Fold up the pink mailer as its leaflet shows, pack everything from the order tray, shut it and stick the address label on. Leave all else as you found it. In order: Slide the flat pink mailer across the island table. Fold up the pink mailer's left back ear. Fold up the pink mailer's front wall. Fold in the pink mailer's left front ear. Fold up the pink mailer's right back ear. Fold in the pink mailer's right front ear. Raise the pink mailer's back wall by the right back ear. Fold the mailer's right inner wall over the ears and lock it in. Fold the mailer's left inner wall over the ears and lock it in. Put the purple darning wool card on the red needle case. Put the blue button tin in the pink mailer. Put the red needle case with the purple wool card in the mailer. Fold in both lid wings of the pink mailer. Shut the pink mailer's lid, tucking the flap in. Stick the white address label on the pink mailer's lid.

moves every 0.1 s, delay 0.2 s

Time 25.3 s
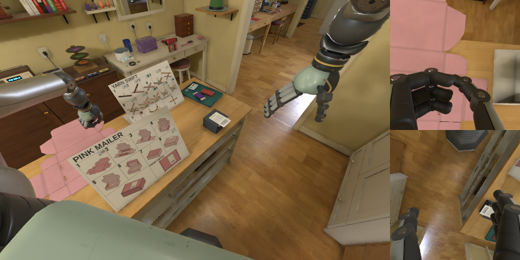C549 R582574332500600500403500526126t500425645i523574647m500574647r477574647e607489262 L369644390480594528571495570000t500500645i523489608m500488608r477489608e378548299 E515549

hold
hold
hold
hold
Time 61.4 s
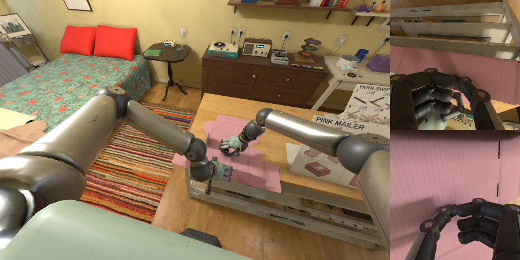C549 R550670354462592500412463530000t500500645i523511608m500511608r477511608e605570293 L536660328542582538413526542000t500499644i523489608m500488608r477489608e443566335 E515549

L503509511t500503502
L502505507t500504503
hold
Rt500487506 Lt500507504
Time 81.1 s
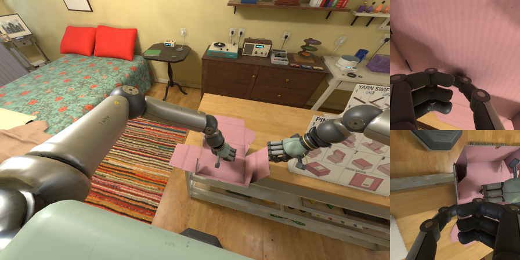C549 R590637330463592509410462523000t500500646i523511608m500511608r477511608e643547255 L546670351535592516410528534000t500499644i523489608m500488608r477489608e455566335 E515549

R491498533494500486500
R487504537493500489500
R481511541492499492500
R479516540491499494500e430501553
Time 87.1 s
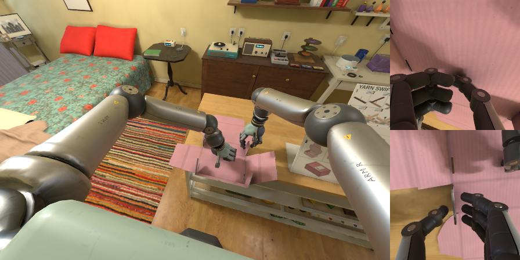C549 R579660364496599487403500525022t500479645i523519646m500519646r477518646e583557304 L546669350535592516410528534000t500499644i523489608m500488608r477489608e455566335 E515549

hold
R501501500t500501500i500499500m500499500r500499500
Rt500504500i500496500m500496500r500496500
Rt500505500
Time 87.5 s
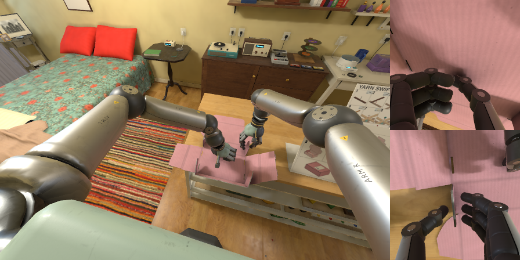C549 R579661364496599487403500525022t500479645i523519646m500519646r477518646e582558304 L546669350535592516410528534000t500499644i523489608m500488608r477489608e455566335 E515549

Ri500496500m500496500r500496500
Rt500505500i500495500m500496500r500496500
Rt500505500m500496500r500496500
Ri500495500m500496500r500496500
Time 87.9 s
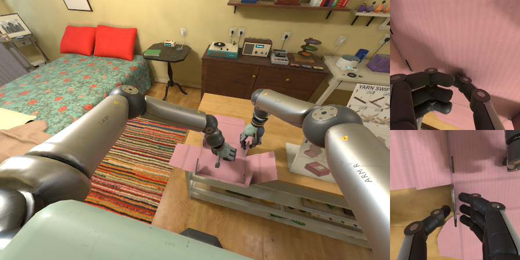C549 R579661364496599487403500525014t500483645i523515646m500515646r477514646e582558304 L546669350535592516410528534000t500499644i523489608m500488608r477489608e455566335 E515549

Rt500505500i500495500m500496500r500496500
Rt500505500i500495500m500496500r500496500
Ri500495500m500495500r500496500
Rt500505500i500495500m500495500r500495500
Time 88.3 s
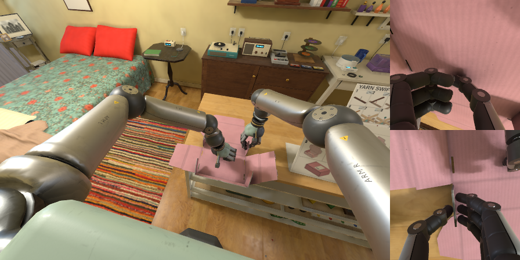C549 R579661364496599487403500525004t500488645i523509647m500511646r477510646e582558304 L546669350535592516410528534000t500499644i523489608m500488608r477489608e455566335 E515549

Rt500499500i500500499m500495500r500501500
Rt500504498i500498499m500499499r500499499 Lt500525509
Rt500510495i500496498m500498498r500496498
Rt500514493i500493497m500496497r500493497
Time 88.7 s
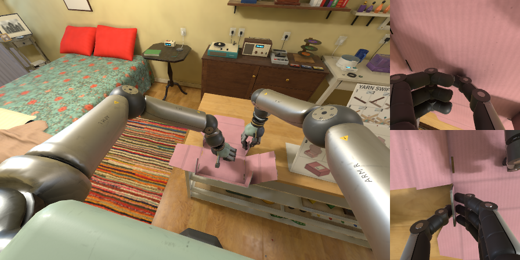C549 R579661364496599487403500525000t500489646i523507647m500507647r477508647e582558304 L546669350535592516410528534000t500499644i523489608m500488608r477489608e455566335 E515549

Rm500495497
hold
L496511499
L496505499
L496499500
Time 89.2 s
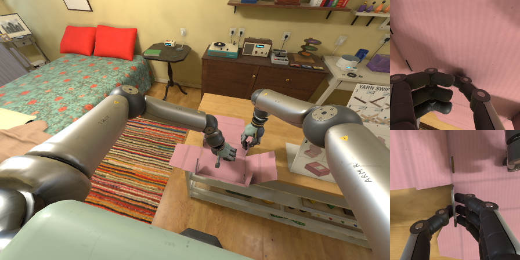C549 R579661364496599487403500525000t500491644i523507646m500507646r477508646e582558304 L546669350535592516410528534000t500499644i523489608m500488608r477489608e455566335 E515549

R502501506 L497499507t500522507
R504502513 L499503514
R502501511 L499511511
L498517504
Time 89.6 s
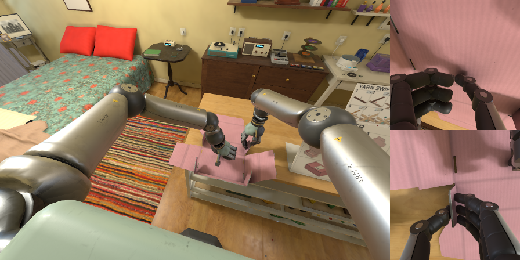C549 R580661366496599487403499525000t500491644i523507646m500508646r477508646e580559304 L546667352534593516410527534003t500509649i523489608m500488608r477489608e455565335 E515549

R502502495502501499500 L498517500
R500499492505501498500 L499516499t500514505
R497495491507500498500 Lt500513505e506503499
R495493489509499497500e554486486 Lt500512506
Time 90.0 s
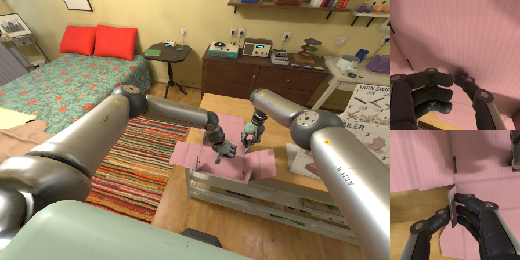C549 R581661367497599490403500526000t500491644i523507646m500508646r477508646e577562304 L546669355534593517410527534000t500506646i523489608m500488608r477489608e457565335 E515549

R495492486512499497500 Lt500510506
R494492484513500497500 Lt500510506
R493493482514500496500e541495478
R492496482515499496500i500491496r500496498e534501479 Lt500512507
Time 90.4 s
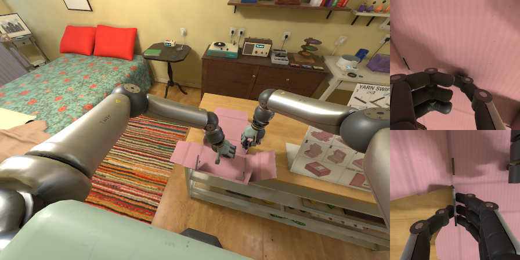C549 R579659362502600505403500525000t500491644i523508647m500508646r477507646e600556298 L546670354534593516410527534000t500501643i523489608m500488608r477489608e457565335 E515549

R492498481514499497500
R493501481510500498500
R493505481507500499500
R494508481505499499500 Lt500514508
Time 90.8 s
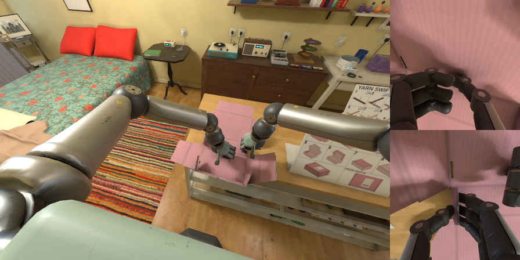C549 R577658356507596527403500525000t500491644i523509647m500507646r477505645e615556289 L546671354534593516410527534000t500498643i523489608m500488608r477489608e457566335 E515549

R495510481504499499500t500511495i500489495m500495499r500498500
R496513482503499499500 Lt500515508
R496514483502499499500 Lt500516508
R496514486502499499500i500487494m500494498r500497499
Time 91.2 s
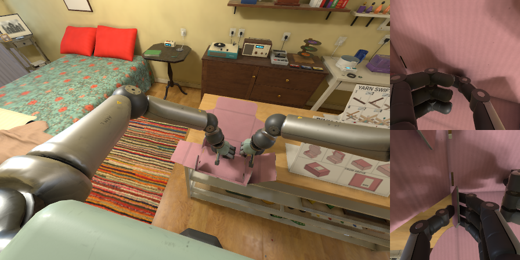C549 R575659350510593536403500526000t500492644i523510648m500508646r477506645e620558285 L546671354534593516410527534000t500497643i523489608m500488608r477489608e457566335 E515549

R497515488502499500500 Lt500517509
R497514490502499500500 Lt500518509
R498512492501499499500
hold
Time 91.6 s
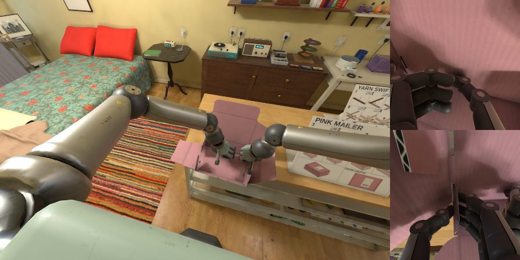C549 R575663346510591540403500526000t500492644i523510648m500508646r477506646e623560283 L546671355534593516410527534000t500497643i523489608m500488608r477489608e458566335 E515549

R498507497 Lt500518508
Lt500519508
hold
R499506498499500501500
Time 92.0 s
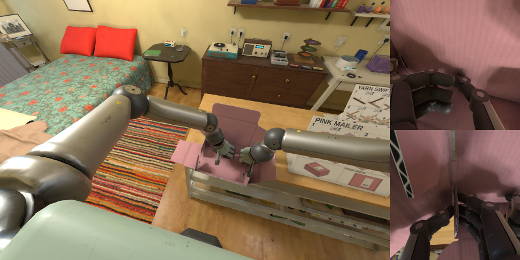C549 R574664345511590542403500526000t500492644i523510648m500508646r477506646e623562283 L546671355534593516410527534000t500498644i523489608m500488608r477489608e458566335 E515549

R498507497498503501500t500509497i500486494 Lt500520508
R497509495497506501500
R497510494498505500500
R498510494500502499500
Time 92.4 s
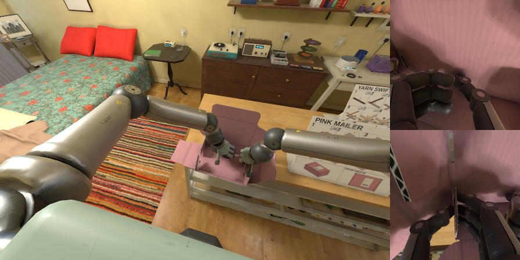C549 R574665344512591540405499530000t500492644i523508647m500508646r477506646e622563283 L546671354534593516410527534000t500498644i523489608m500488608r477489608e457566335 E515549

hold
R499506497 Lt500520509
hold
Lt500521508
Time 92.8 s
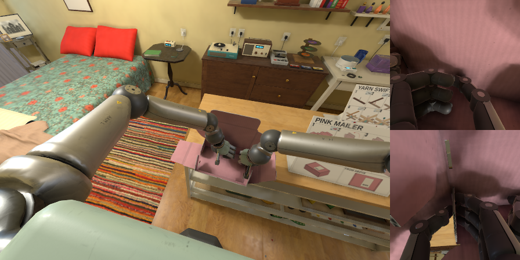C549 R574666343514590541405500532000t500491645i523507647m500507646r477507646e621564284 L546671354534593516410528534000t500499644i523489608m500488608r477489608e458566335 E515549

L499509499500500501500
L491494494496502499500t500521508
L482476487492503497500
L478467485488501494500
L482467485485498493500t500492497
Rt500511495i500490495m500496498 L486474488480493492500t500486495e469494498
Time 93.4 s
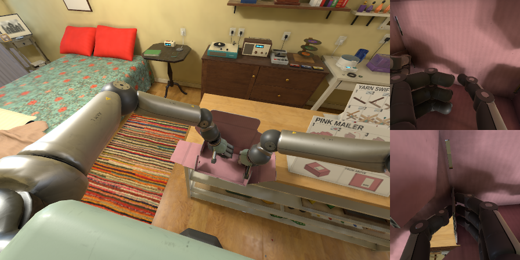C549 R573666342514590541405500532000t500491645i523507647m500507646r477507646e621563283 L541664350538592508412534534010t500516651i523489608m500488608r477489608e450563335 E515549

L489481491477489491500t500485495e471501496
L490486492475487491500t500490496
L489487492474486491500t500494497
L489487492475486491500
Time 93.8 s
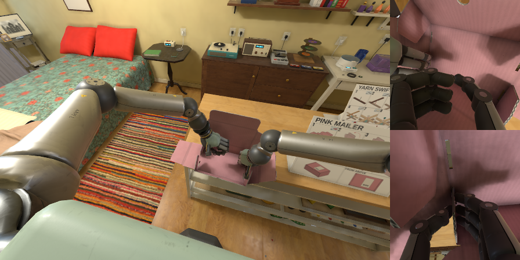C549 R573666343514590541405500532000t500491644i523507647m500507646r477507646e621563283 L536653345550585486415552510000t500505647i523489608m500488608r477489608e435560334 E515549

L490489491475486491500
L490493491475486491500
L490497492475486491500
L491502493475486491500
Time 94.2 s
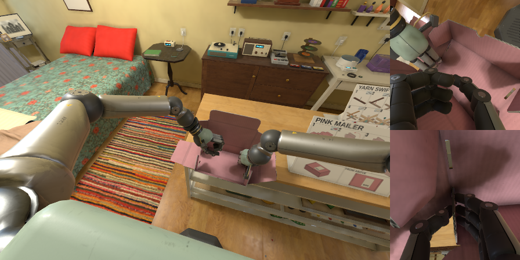C549 R573666343514590541405500532000t500491644i523507647m500507646r477507646e621563283 L531646341568566468427559466000t500501645i523489608m500488608r477489608e421569329 E515549

L492505492475486491500
L492509492475486491500
L492511492475486491500
L492511491475486491500e487528478
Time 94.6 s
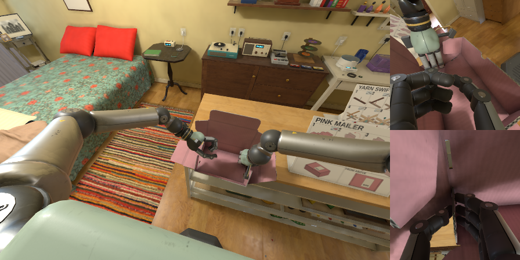C549 R574666342514590541405500532000t500491644i523507647m500507646r477507646e621563283 L528647339581545463442549435000t500501645i523489608m500488608r477489608e414578323 E515549

L491512492476487492500
L495512495485492494500
L499514499
L503511505
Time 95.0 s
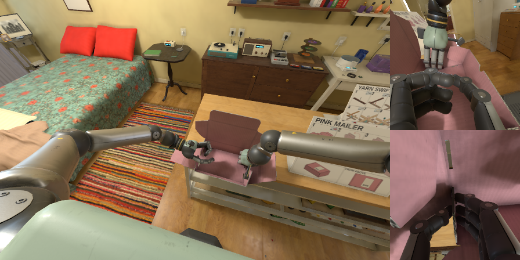C549 R574666343514590541405500532000t500491645i523507647m500507646r477507646e621564283 L524652336592521468463526411000t500501645i523489608m500488608r477489608e409592312 E515549

L504511509
L504510511
L504508509
L503508507
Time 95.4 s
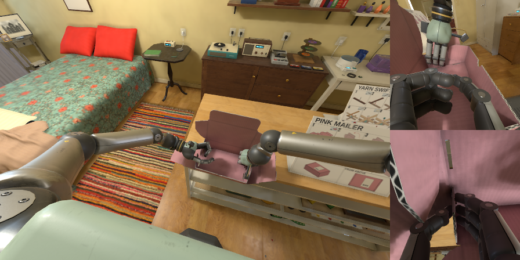C549 R574667343514590541405500532000t500491644i523507647m500507646r477507646e621564283 L525655339593521468463526411000t500500645i523489608m500488608r477489608e412594314 E515549

L502508506
L501508504
L501509503500499499500
Lt500500501
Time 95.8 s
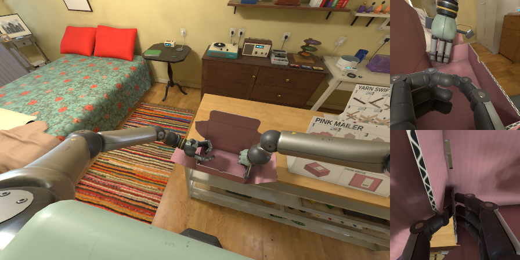C549 R574667343514590541405500532000t500491644i523507647m500507646r477507646e621564283 L527657343592522468463526411000t500500645i523489608m500488608r477489608e416594316 E515549

hold
hold
Rt500506497i500494497m500498499r500498499
Rt500501500i500499500m500499500r500499500
Rt500499500i500501500m500501500r500501500 Lt500501500
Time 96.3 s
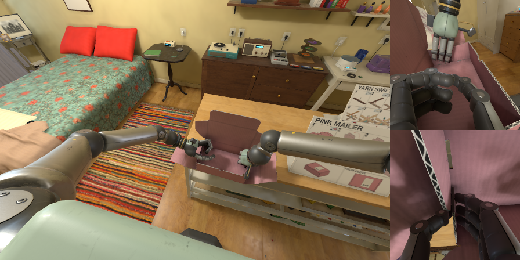C549 R574667343514590541405500532000t500491644i523507647m500507646r477507646e621564283 L527657344592522469463526411000t500499645i523489608m500488608r477489608e417594316 E515549

hold
Rt500499500i500501500m500501500r500501500
Ri500501500m500502500r500501500
Rt500496500i500505500m500505500r500505500 Lt500501500
Rt500492499i500507499m500507500r500507500
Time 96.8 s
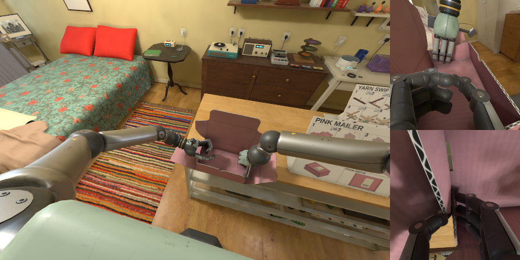C549 R573667342514591540405500532001t500489645i523508647m500508646r477508646e621564283 L527657344592522469464526411000t500499645i523489608m500488608r477489608e417594316 E515549

Rt500494500i500506500
Ri500504500 Lt500501500
hold
Rt500498500r500501500
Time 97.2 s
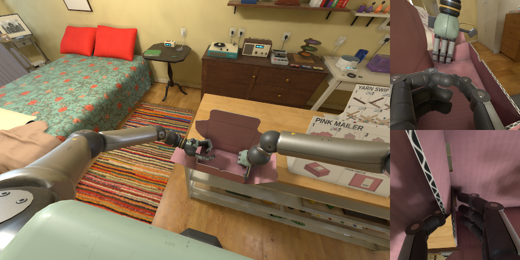C549 R573667342514591540405500532012t500484644i523514646m500514646r477514646e621564283 L527657344592522469464526411000t500500645i523489608m500488608r477489608e417594316 E515549

R499492498t500494500i500503500m500503500r500504500
R498475494t500490500i500507500m500507500r500507500 Lt500501500
R500464490500499501500t500492500i500507500r500507500
R505464488500498504500t500496500
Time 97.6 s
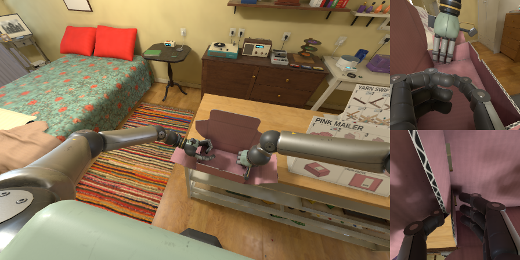C549 R573666342514591540405500532016t500482645i523516647m500516646r477516646e621563283 L527657344592522469464526411000t500500645i523489608m500488608r477489608e417594316 E515549

R510470486499497508500e528480473 Lt500501500
R515478484499496513500 L500506497
R519482484499495517500
R521484483499494518500
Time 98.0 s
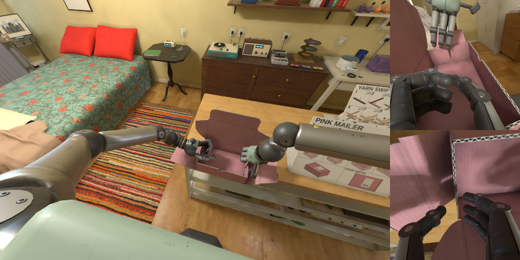C549 R575651337507591540405494529029t500475645i523523647m500522646r477523646e630555276 L527657344592522469464526411000t500500645i523489608m500488608r477489608e417594316 E515549

R521484483499493518500
R521485483499493518500
R520485483499494518500
R521485483499494518500
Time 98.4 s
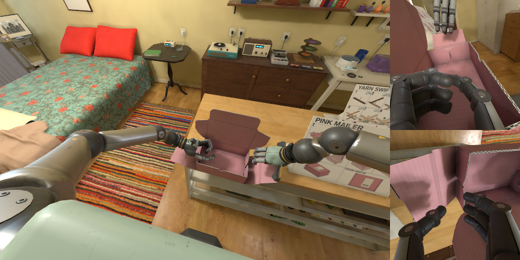C549 R582643330480590538407470522029t500475645i523523647m500522646r477523646e645553251 L527657344592522469464526411000t500500645i523489608m500488608r477489608e417594316 E515549

R517488486499495514500
R508494493499498508500 Lt500500501
hold
R499501500500500500500
